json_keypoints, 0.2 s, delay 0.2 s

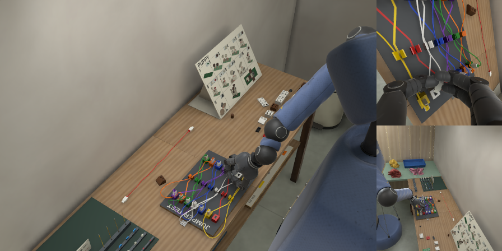R 578 -300 51, 51 3 -86, 83 -28 49, 0, tips 0 -12 160, 15 0 155, -15 16 163. Base. Camera -80 654 1445, 49 -52 -69, -73 -68 -1
{"arm": {"points": [516.0, -303.4, 154.0, 569.5, -297.2, 46.3, 586.1, -302.8, 56.0], "thumb": [0.0, -12.0, 160.5], "index": [15.2, 0.1, 155.2], "middle": [-15.2, 16.0, 163.4]}, "base": [0.0, 0.0, 0.000]}

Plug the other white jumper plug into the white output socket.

{"arm": {"points": [496.4, -316.8, 143.9, 571.2, -302.1, 50.7, 584.6, -311.4, 62.2], "thumb": [0.0, 8.5, 145.0], "index": [15.2, -5.7, 151.3], "middle": [-15.2, -10.0, 149.2]}}
